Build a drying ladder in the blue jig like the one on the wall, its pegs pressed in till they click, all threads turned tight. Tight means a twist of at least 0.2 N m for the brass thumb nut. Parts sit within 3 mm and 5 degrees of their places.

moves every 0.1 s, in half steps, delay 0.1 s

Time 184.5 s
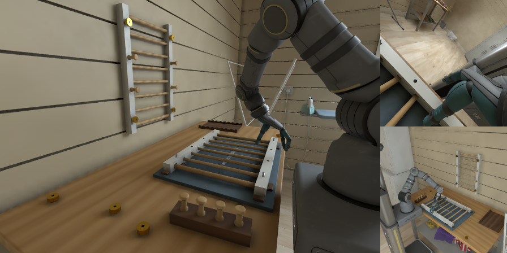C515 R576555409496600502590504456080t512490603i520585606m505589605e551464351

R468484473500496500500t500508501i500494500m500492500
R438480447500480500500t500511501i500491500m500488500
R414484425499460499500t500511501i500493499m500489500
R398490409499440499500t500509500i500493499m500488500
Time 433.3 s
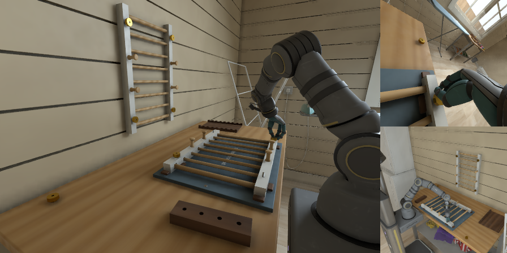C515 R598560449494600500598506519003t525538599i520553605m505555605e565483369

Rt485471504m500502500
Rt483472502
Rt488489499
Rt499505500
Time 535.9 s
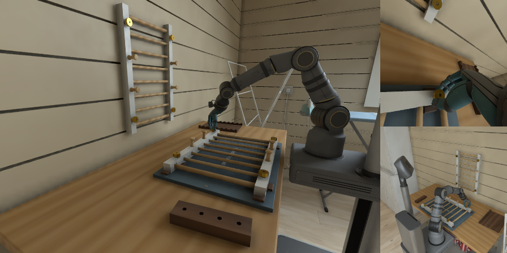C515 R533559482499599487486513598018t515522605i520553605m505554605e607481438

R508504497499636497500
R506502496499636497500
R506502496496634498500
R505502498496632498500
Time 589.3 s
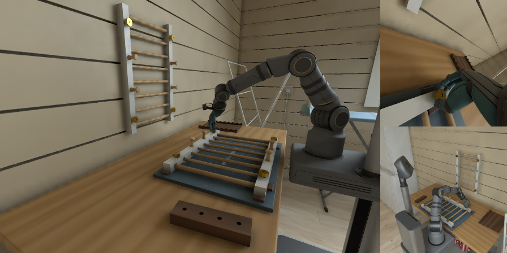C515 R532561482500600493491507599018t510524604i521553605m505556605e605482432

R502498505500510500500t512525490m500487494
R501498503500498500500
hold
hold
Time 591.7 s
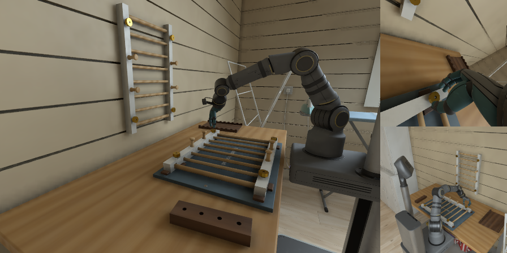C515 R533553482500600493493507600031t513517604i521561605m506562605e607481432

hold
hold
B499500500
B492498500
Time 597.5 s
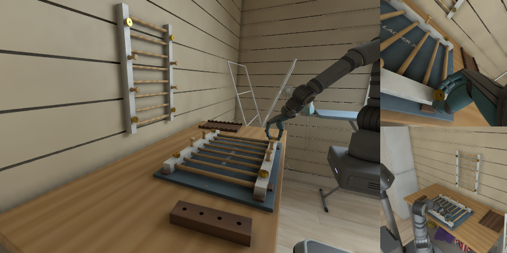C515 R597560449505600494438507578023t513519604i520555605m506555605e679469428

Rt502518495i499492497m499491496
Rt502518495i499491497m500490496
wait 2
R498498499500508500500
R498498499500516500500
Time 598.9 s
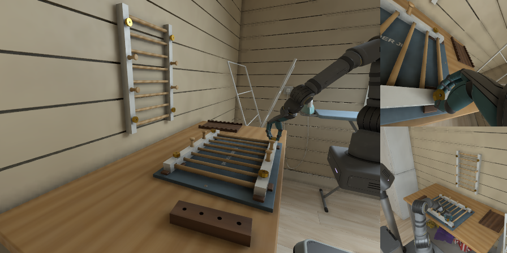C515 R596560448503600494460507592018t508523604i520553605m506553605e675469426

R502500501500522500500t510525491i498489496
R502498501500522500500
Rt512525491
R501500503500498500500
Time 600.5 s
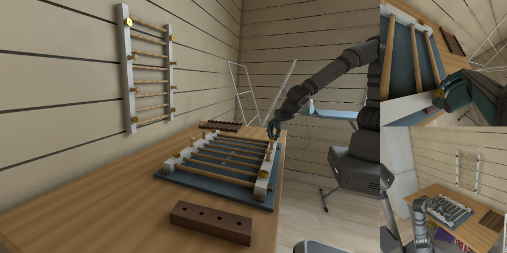C515 R597560448501600494482506598017t516523604i520554605m504552605e670470424

R500500500498510499500i498486495
R498500499500518500500t505524491
R497500501500522500500
R497498501500522500500
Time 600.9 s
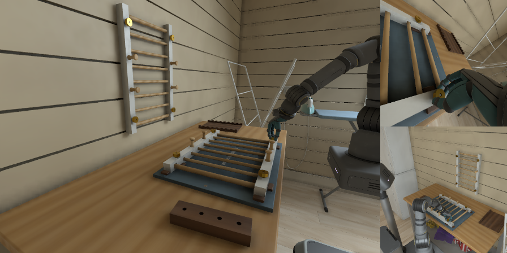C515 R596560448500600494490506599017t515523604i521553605m504553605e668471423

hold
R500500500500508500500t506524491m501486494
hold
hold
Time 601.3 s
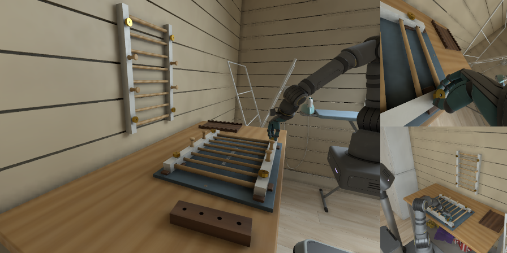C515 R596560448500600494496506600017t513523604i521553605m504553605e667471422

hold
R500500500498510499500
R500500500498516499500
R500500500500522500500
R500500500500524500500
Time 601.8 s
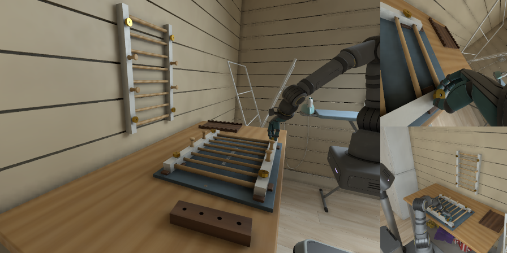C515 R596560448500600493502507600017t512523604i521553605m505554605e666471422

R500500500500524500500
R500500500500522500500
R500500500500498500500
hold
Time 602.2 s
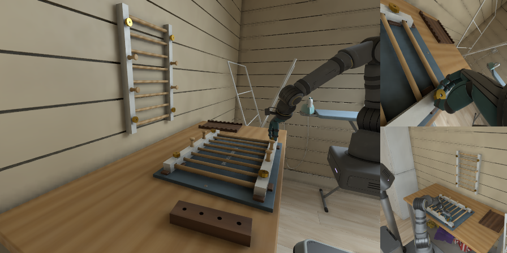C515 R596560448499600494515506599017t510524604i522552605m505555606e664472421

hold
Rt511524491m500484493
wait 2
R500500500500508500500
R502500501500516500500
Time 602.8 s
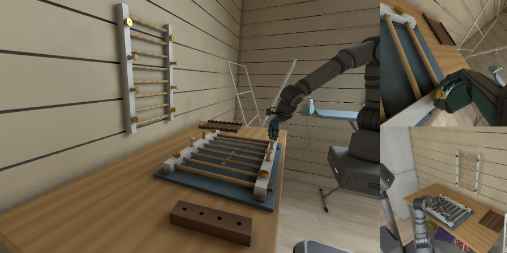C515 R596560448499600494510506599017t511523604i522552605m506554606e664472421

R500500500500516500500
R500500500497512501500
R498500499498510499500
R498500499500510500500
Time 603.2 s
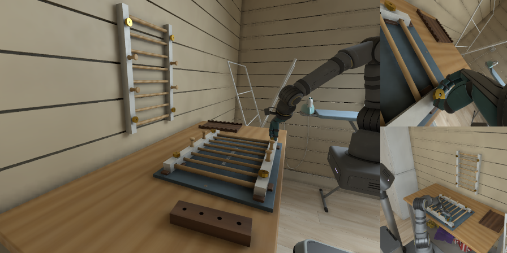C515 R597560448499600494518506598018t512523604i521553605m507554605e663472421

R498500499500508500500t511525490i496486495
R498500499500508500500
R498500499498514499500
R499500502500498500500
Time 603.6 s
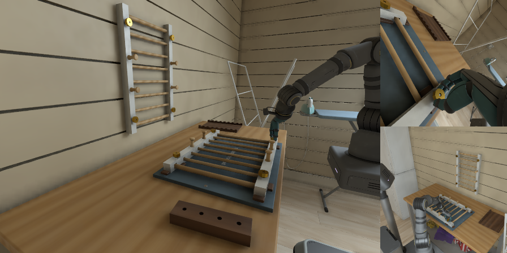C515 R597560448499600494522506597018t511523604i519554605m507554605e662473420

Rt512525490i498486495
hold
hold
hold
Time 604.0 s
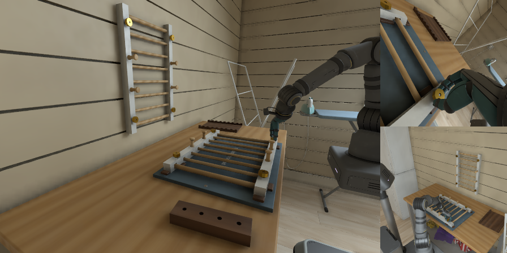C515 R597560448499600495521506598018t512523604i519554605m507553605e663473421

Rt509520493i499490497m498489495
Rt503507498i500497499m499496498
Rt500499500i500501500m500501500
Rt500499500m501501500
Rt501498500i499502500m501502500
R500500500t501498500i499502500m500502500
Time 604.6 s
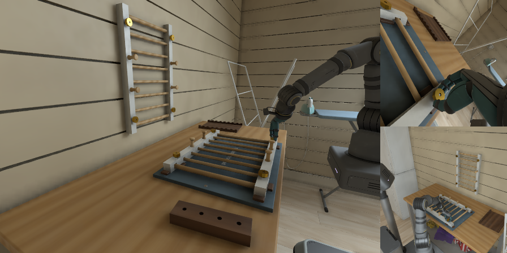C515 R597560448499600495521506598022t511521604i519556605m507555606e663473421

Rt501495500i500506500m500507500
Rt501496500i501506500m499507500
Rt501498500m499505500
Ri501500500m499501500
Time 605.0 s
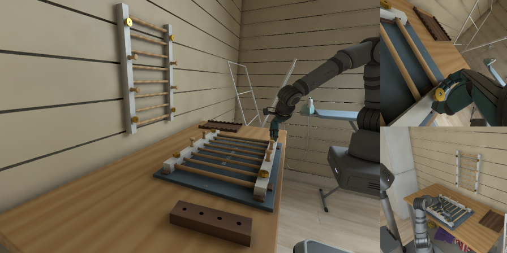C515 R597560448499600494521506598032t512517604i519562605m507562606e662473420

Rm499499500
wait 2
R501482503
R501466503
R499454502
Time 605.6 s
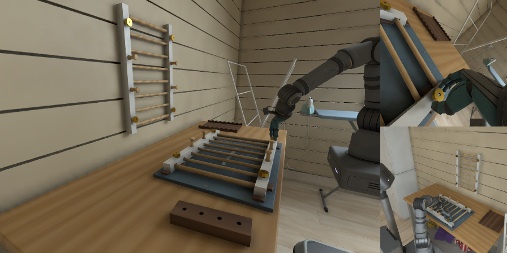C515 R597559448499600494521506598032t513517604i520561605m505562606e663473421

R499454502
R499468502
hold
hold
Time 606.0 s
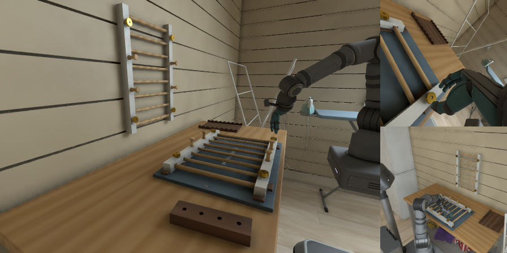C515 R597551448498600494521506598032t513517604i520561605m505562606e666471422

hold
hold
B505505500
B513514500
B522525500
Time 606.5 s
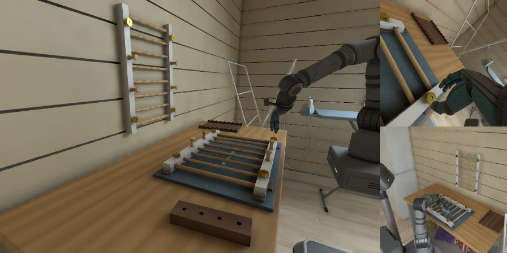C515 R594551447498600494521506598032t513517604i520561605m505562606e663471421

B530533500
B536540499
B540545499
B543548500
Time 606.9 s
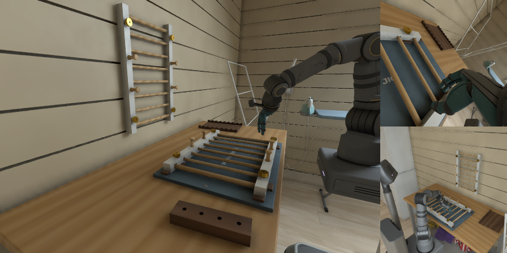C515 R577551441498600494522506597032t513517604i520561605m505562606e649471416

B543548500
B542546500
B537542499
B531535500
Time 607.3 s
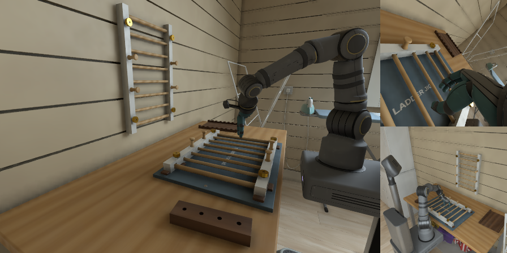C515 R552551432499600494522506597032t513517604i520561605m505562606e624471407

B523526500
B515516500
hold
hold
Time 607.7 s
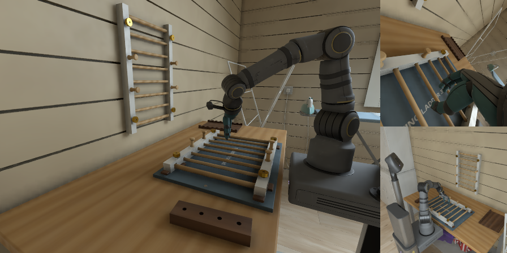C515 R539552428499600494522506597032t513517604i520561605m505562606e610471402

hold
hold
hold
hold
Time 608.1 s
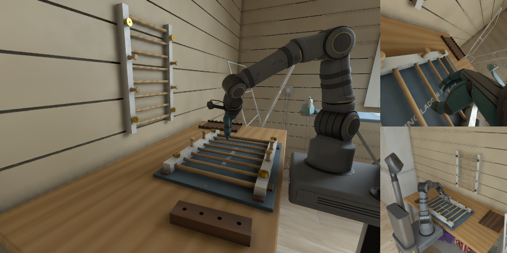C515 R540551428499600494522506597032t513517604i520561605m505562606e609471402

R497500501t500499500i500501500m500501500
R487500495500496500500t500497500i500504500m500503500
R473500487500486500500
R453500478498460499500
R437500470497434501500
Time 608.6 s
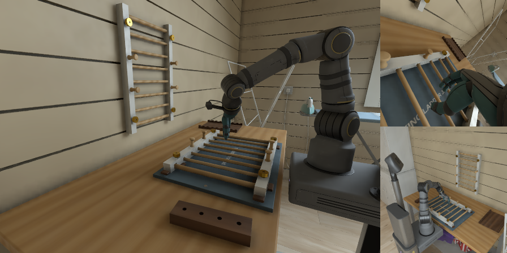C515 R538551427499600494519506598036t513515604i520564605m505564606e608472401

R428498466496410500500
R424498464496398500500
R422498463496392500500
R421500461496390500500
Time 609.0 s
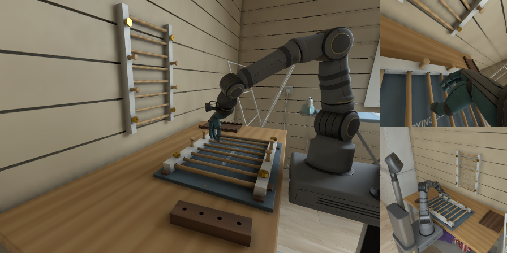C515 R525551420503600493469508595038t513514604i520565605m505564606e607472401

R421500461496390498500
R421500461496390498500
R420500463496390498500
R420500463496390498500
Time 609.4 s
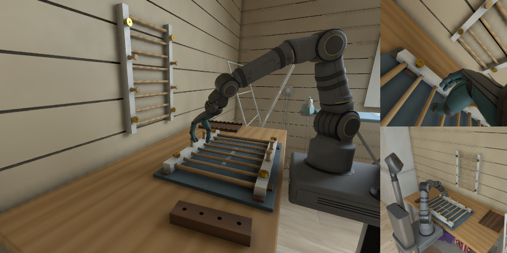C515 R511552413510599495416511553038t513514604i520565605m505564606e603473403

R422502463498400499500
R427506463498414499500
R439510468498444499500
R453514476498470499500
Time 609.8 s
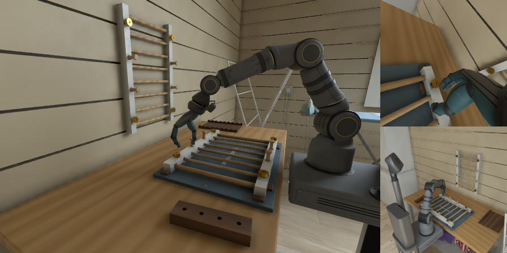C515 R497552406513599502401513492038t513514604i520565605m505564606e592480410

R473510487
hold
hold
hold
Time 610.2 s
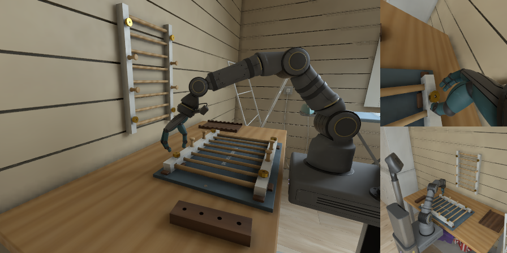C515 R491554402513599503403514479038t513514604i520565605m505564606e585485411

hold
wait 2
R501506503498502504500
R501514503497504507500
R501522503498506510500
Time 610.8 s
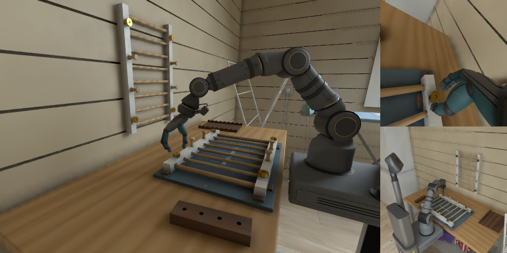C515 R491555402512599502403512480038t513514604i520565605m505564606e586484411

R501524503498506510500
R501522503
R501516503
hold
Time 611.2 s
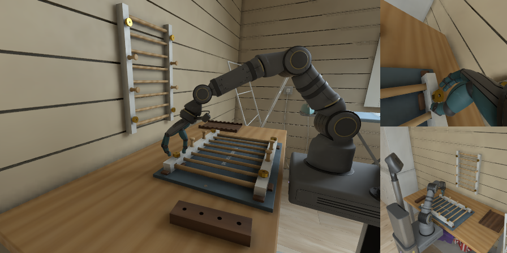C515 R491559403507600501402507482038t513514604i520565605m505564606e587484411

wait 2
Rt500503500i500497500m500497500
Rt500505500i500495500m500494500
Rt500505500
Rt500504500i500495500m500494500
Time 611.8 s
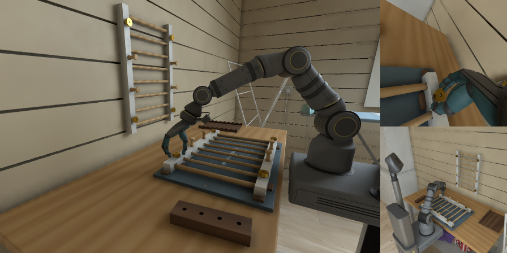C515 R491560403507600501402507482031t513517604i520562605m505561606e586484411

Rt500504500i500495500m500494500
Ri500495500m500494500
Rt500503500i500495500m500499499
Rt500499500i500495500
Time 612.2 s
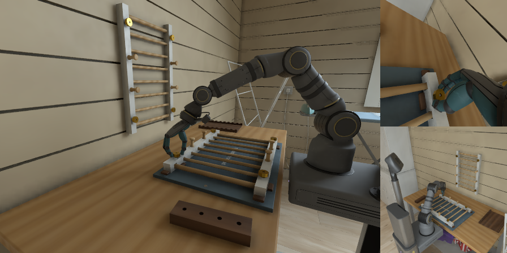C515 R491560403507600501402507482023t513521604i520557605m505556606e586484411

Rt499500500i500499500m500497499
Rt500509498i499496499m500492498
Rt501517495i499492497m499489497
Rt501515496m499491497
Rt501517495i499492497m499490496
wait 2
R501500503500508500500t501518495m500489496
R500500504500516500500t501518494
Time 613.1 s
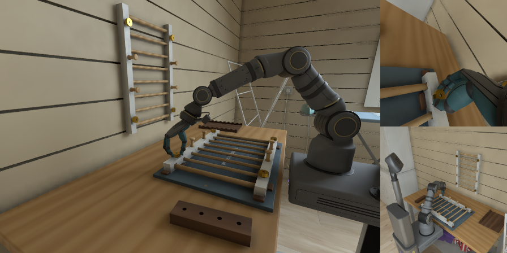C515 R491560402507600501402507482018t513523604i520553605m505554605e586484411

R501500503500520500500t502520493i499491497m500488495
R500500504500522500500t502522492i498490497m499487494
R500500504500522500500t503523492m499486494
R500498504500522500500
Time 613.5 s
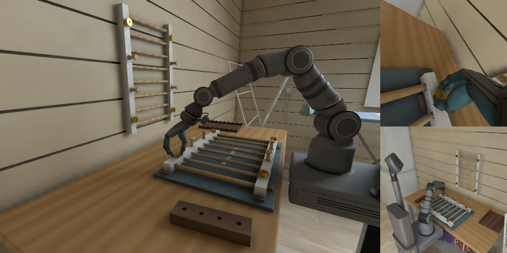C515 R491560402507600500400507493018t512523604i520553605m506555605e587483409

R502498505500522500500
R502500505500522500500
R502500505500518500500t506523492
R502500505500514500500
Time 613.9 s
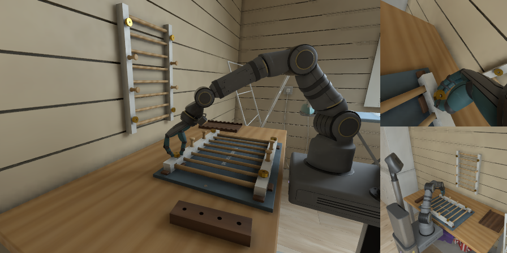C515 R491560402507600499400507506018t509523604i520552605m506555606e587483405

R501500507500510500500t508523492m499485493
R501500507501508498500
R502500505501508498500
R501498503500500500500t509523491
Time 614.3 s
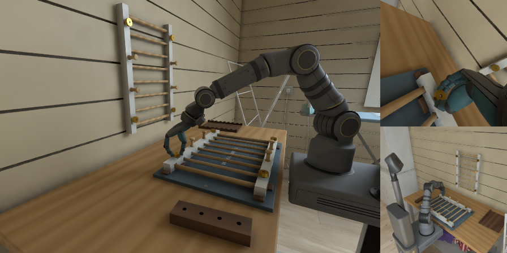C515 R490560402506600499401506513018t509523604i520552605m505555605e587483403

hold
hold
hold
hold
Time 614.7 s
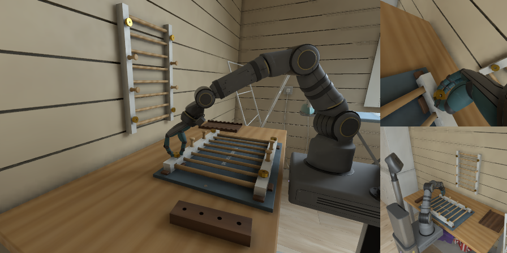C515 R491560402506600499401506513018t510523604i520553605m505555605e587483403

R501498503500502500500t510523491
R500500504500508500500
R500500506500516500500
R501500507500522500500
R501498507500524500500
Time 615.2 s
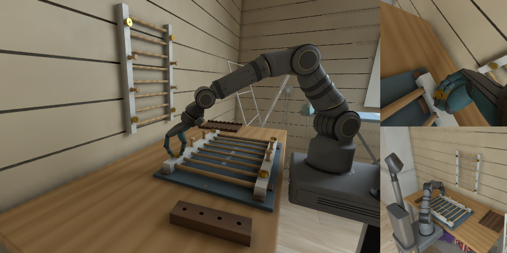C515 R490560402506600498402506518018t511523604i520553605m505554605e587483402

R502498505500524500500
R500498506500522500500
R500498506500516500500
hold
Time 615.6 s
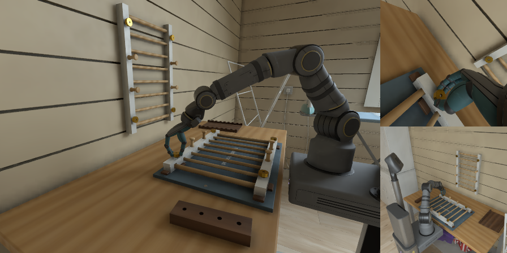C515 R490560402505600497405506531018t511523604i521553605m505555605e587483398

hold
Rt510523491i497490496
R502500505
hold
hold
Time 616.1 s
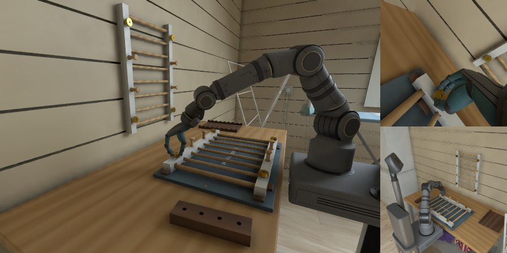C515 R490560402505600497406506532018t511523604i520553605m505554605e587484398

R500498500500510500500
R500498500500518500500
R500498500501522498500
R500498500501522498500
